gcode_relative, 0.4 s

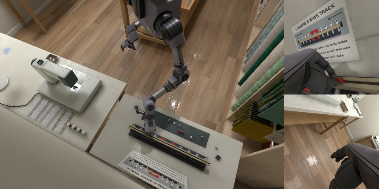R 105 -268 997, -30 -14 -94, 75 -65 -14, 96, tips 15 -12 123, 26 105 124, 5 106 125, -16 106 122, -40 102 103. L 396 494 981, 17 5 -98, -42 -90 -12, 0, tips 15 -42 124, 21 -53 126, 5 -45 63, -12 -43 56, -28 -40 50. Base. Camera 550 799 2207, -21 -42 -88, -85 53 -5

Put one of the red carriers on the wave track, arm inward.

T2 G91 G1 X-44.9 Y72.3 Z0.4 A0.3 B0.0 C0.6 S0.0
